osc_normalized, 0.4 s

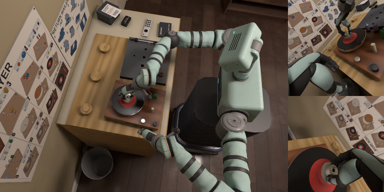R 592 116 131, 0 0 -100, 97 26 0, 19, tips 13 24 104, 21 56 105, 5 55 104. L 456 307 164, -4 -13 -99, -95 33 -1, 38, tips 12 -14 104, 17 -65 105, 4 -64 105. Base. Camera 488 503 1095, 2 -39 -92, -99 -15 4

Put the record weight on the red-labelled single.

[-0.002, 0.004, -0.042, 0.000, 0.000, 0.000, 0.88, 0.000, 0.000, 0.000, 0.000, 0.000, 0.000, 0.000, 0.000, 0.000, 0.000, 0.000, 0.000, 0.000, 0.000, 0.000, 0.05, 0.000, 0.000, 0.000, 0.000, 0.000, 0.000, 0.000, 0.000, 0.000, 0.000, 0.000, 0.000]
